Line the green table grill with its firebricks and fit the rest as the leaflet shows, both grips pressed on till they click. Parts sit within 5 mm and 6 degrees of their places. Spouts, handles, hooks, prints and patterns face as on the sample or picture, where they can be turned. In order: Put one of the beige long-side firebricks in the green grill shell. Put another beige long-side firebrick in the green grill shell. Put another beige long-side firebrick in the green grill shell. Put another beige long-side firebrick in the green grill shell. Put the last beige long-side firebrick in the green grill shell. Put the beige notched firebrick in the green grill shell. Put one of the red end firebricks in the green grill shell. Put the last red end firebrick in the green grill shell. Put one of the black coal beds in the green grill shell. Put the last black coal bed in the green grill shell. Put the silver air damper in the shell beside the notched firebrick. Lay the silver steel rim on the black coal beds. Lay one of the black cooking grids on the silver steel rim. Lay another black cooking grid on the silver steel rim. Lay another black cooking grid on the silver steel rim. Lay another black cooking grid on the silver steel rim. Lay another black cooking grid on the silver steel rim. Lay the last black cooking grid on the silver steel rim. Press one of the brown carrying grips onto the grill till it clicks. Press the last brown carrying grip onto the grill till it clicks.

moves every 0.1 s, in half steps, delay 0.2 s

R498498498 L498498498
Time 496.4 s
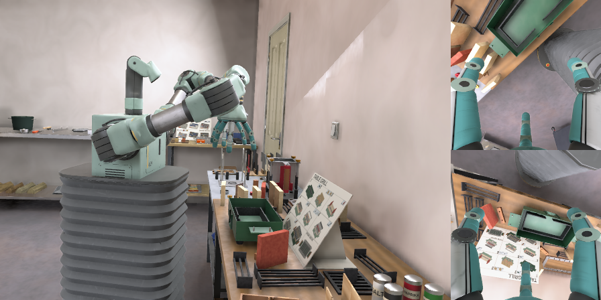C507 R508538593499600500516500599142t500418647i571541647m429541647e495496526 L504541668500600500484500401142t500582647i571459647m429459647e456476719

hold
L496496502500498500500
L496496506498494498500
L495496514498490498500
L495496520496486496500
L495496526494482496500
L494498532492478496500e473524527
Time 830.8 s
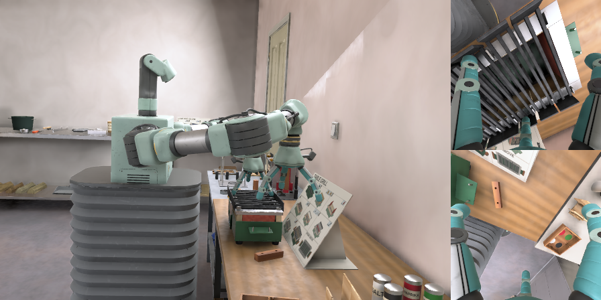C507 R548566533500600501501501400142t500403637i584549637m416548637e513517472 L531590654498599514493486599142t500600635i579454644m420454643e494531705

L498498498500500500500i521496475m478495474
Li521496475m478495474
Li521496475m478495474
Lt500492507i502502496m499503497
L498496498t500498502i496503500m505504501
L498494500t500494504i489507504m513507505
L498492500t500492505i497500501m504500501
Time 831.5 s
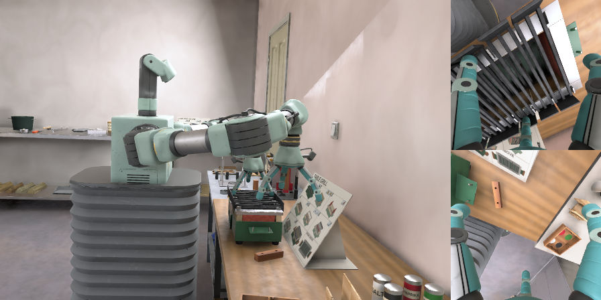C507 R548566533500600501501501400142t500403637i584549637m416548637e513517472 L531590654498599513493486599142t500596638i579455643m420455642e494531705

L498488500
L498488500
L498486500
L498488500
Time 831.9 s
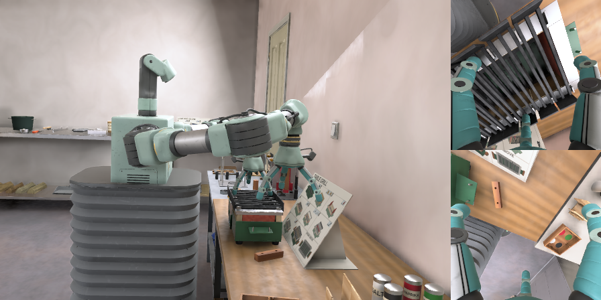C507 R548566533500600501501501400142t500403637i584549637m416548637e513517472 L531589654498599514493486599142t500589643i575457644m426457644e494531705

L498490500
hold
hold
L496496498
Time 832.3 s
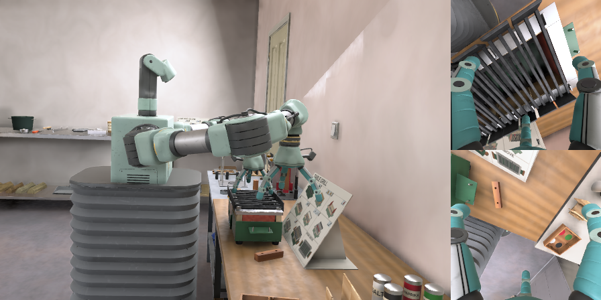C507 R548566533500600501501501400142t500403637i584549637m416548637e513517472 L531588654498599514493486599142t500588644i576457644m424456643e494530705

hold
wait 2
L498478500t500493503i494503503m505503503
L502456504500498500500t500489503i490506503m509505503
L517430519498488498500t500490503
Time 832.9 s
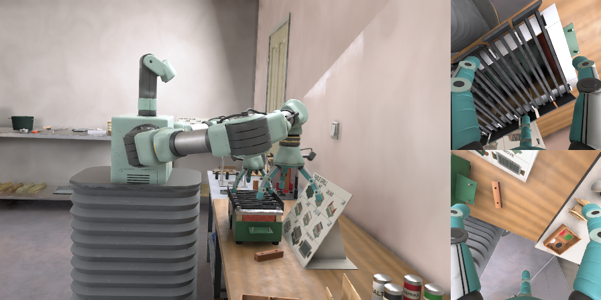C507 R548566533500600501501501400142t500403637i584549637m416548637e513517472 L531588654498599514493486599142t500588644i575457644m425456643e494530705

L534416540498476498500t500493501i491505501m509505501
L559430569496460496500i489506500m512507501
L581452592494446496500t500497499i490506500m511506500
L598476609494436494500t500492500i490506500m510506500
